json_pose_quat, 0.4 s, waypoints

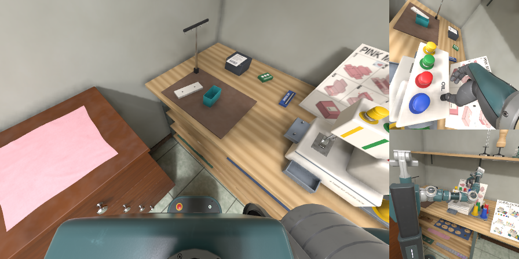R 288 -629 283, -1 0 -100, 94 34 -1, 34, tips 17 23 125, 24 71 125, 7 72 126, -10 40 66, -22 39 59. Base. Head 0 59. Camera 119 -7 537, 52 0 -86, 0 -100 -1
{"arm": {"position": [0.288, -0.629, 0.283], "rotation": [0.001, -0.575, -0.818, 0.004], "gripper": 0.034, "thumb": [0.017, 0.023, 0.125], "index": [0.024, 0.071, 0.125], "middle": [0.007, 0.072, 0.126], "ring": [-0.010, 0.040, 0.066], "little": [-0.022, 0.039, 0.059]}, "base": [0.000, 0.000, 0.000], "head": [-0.001, 1.027]}

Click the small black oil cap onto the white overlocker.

{"arm": {"position": [0.265, -0.636, 0.283], "rotation": [-0.002, -0.575, -0.818, 0.000], "thumb": [0.016, 0.023, 0.124], "ring": [-0.010, 0.040, 0.065], "little": [-0.021, 0.039, 0.059]}}
